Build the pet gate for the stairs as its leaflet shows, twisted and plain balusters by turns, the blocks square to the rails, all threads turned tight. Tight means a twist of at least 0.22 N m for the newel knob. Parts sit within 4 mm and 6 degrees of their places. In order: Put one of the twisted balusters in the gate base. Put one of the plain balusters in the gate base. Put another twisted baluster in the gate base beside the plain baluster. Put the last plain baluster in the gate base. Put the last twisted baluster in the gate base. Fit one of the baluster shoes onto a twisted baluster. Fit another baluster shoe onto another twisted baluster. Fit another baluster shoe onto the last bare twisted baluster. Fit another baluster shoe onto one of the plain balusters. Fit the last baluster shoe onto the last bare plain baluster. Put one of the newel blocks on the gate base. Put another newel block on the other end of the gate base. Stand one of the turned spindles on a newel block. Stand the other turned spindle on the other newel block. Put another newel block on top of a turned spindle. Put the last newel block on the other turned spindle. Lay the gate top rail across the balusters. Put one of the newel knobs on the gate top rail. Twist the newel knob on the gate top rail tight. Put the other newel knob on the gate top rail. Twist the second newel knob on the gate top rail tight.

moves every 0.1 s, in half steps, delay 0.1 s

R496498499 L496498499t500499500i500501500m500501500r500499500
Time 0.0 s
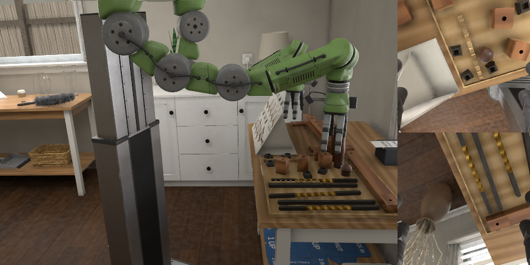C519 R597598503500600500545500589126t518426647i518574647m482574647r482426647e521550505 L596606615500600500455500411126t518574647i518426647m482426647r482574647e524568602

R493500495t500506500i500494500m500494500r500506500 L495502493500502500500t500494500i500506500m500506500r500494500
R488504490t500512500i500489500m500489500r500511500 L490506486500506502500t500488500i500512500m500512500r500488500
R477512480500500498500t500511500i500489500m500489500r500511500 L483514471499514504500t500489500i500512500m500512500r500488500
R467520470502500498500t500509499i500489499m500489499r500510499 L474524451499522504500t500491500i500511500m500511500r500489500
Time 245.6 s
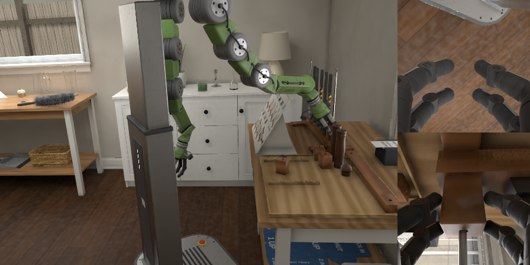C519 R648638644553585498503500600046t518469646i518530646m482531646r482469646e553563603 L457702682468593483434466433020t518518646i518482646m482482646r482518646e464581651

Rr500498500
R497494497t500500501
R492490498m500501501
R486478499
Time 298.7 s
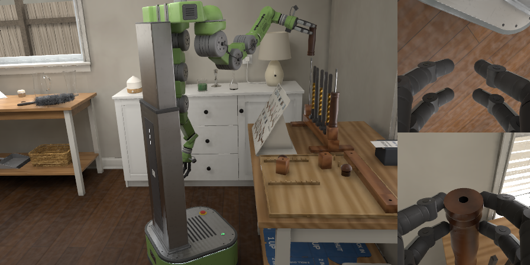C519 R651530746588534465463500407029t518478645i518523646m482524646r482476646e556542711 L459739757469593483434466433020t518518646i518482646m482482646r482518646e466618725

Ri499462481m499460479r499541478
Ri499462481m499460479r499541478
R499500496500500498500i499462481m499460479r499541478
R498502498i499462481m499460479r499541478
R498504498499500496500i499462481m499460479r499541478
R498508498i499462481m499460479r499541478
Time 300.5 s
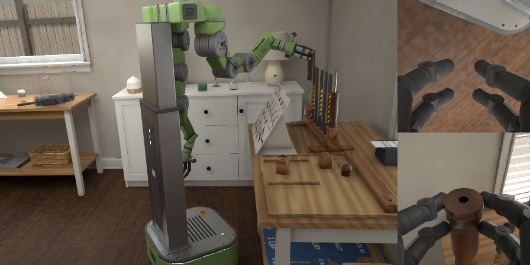C519 R651566746589531465463500407029t518478645i518523646m482524646r482476646e553564707 L459739757469593483434466433020t518518646i518482646m482482646r482518646e466618725

R498592498i498462481m498459479r498541477
R498592498i498462481m498459479r498541477
R498586498i498462481m498460479r498541477
R498578498t501527488i498462481m498460479r498541477
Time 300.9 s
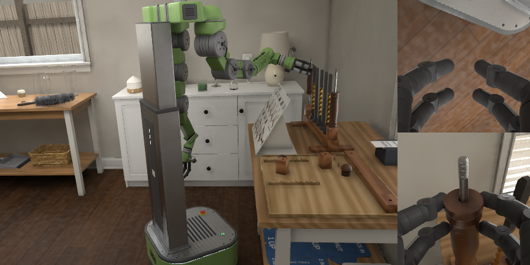C519 R651586746588530465463500407029t518478645i518523646m482524646r482477646e552572705 L459739757469593483434466433020t518518646i518482646m482482646r482518646e466618725

R498564498i498462481m498459479r498541478
R498544498t500527488i498462481m498459479r498541478
R498528498i498462481m498459479r498541478
R498514498i498462481m498460479r498541477
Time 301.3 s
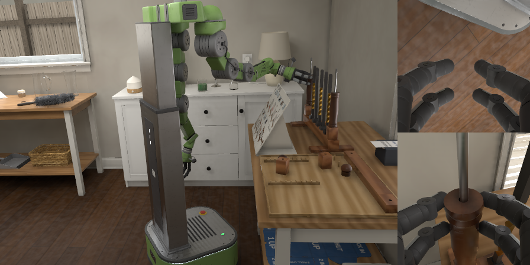C519 R651599746588531465463500407029t519478645i518523646m482523646r482476646e551576705 L459739757469593483434466433020t518518646i518482646m482482646r482518646e466618725

R498504498i498462481m498460479r498541477
Ri498462481m498460479r498541478
Ri498462481m498460479r498541478
Ri498462481m498460479r498541477
Ri498462481m498460479r498541477
Ri498462481m498460479r498541477
Ri498462481m498460479r498541477
R499500496i498462481m498460479r498541477
Ri498462481m498460479r498541477
Ri498462481m498460479r498541477
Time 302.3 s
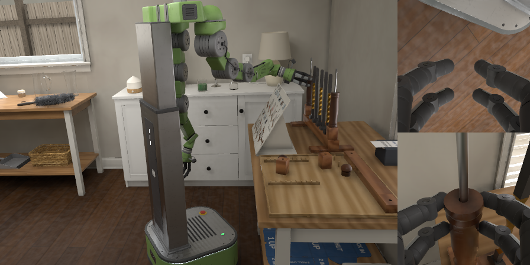C519 R651600746589531465463500407029t519478645i518523646m482524645r482477646e551576705 L459739757469593483434466433020t518518646i518482646m482482646r482518646e466618725

Ri498462481m498460479r498541477
Ri498462481m498460479r498541477
Rt500521492i499470487m499468486r499532485
Rt500507498i500489497m500488497r500512497
Rt500499500i500500501m500500501r500500501
Rt500499500i500501500m500501500r500499500
Rt500499500i500501500m500502500r500499500
R499500496t500499499i500502499m500502499r500499499
Rt500495500i500506500m500505500r500495500
Rt500489500i500511500m500510500r500489499
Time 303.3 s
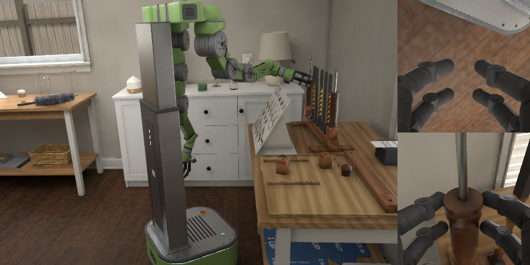C519 R651600746589531465463500407035t519475646i518525646m482526646r482473647e551576705 L459739757469593483434466433020t518518646i518482646m482482646r482518646e466618725

Rt499491501m500508501r500491500
hold
Rm500502500
Rt500499500
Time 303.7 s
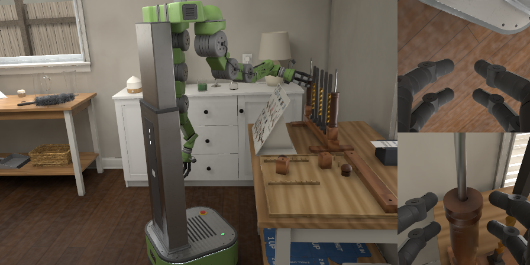C519 R651600746589531465463501407055t518465646i518536646m482535647r482464646e551577705 L459739757469593483434466433020t518518646i518482646m482482646r482518646e466618725

R498498498m500501500
R494496501
R485494503
R472488508
R461482512
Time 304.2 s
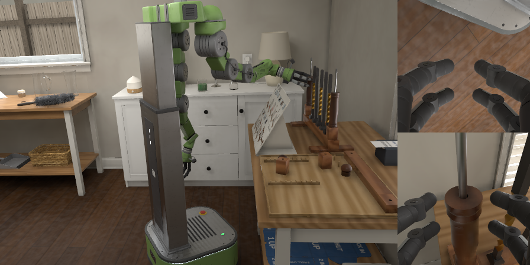C519 R649599747589531465463500407056t518464646i518536646m482536647r482464646e551577705 L459739757468593483434466433020t518518646i518482646m482482646r482518646e466618725

R450478512
R444472510498498498500
R445466498497492495500
R447458480495486493500
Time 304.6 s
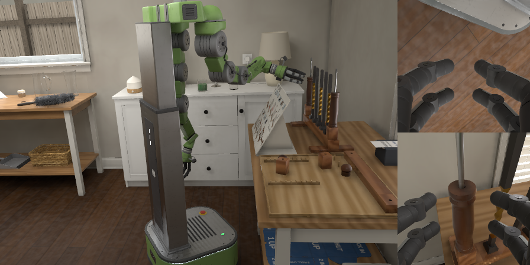C519 R639594750590530467465500406056t518464646i518536646m482536647r482464646e545579705 L459739757469593483434466433020t518518646i518482646m482482646r482518646e466618725

R452452457494482490500
R458446440492478488500
R468448433492480490500
R477454438492484490500
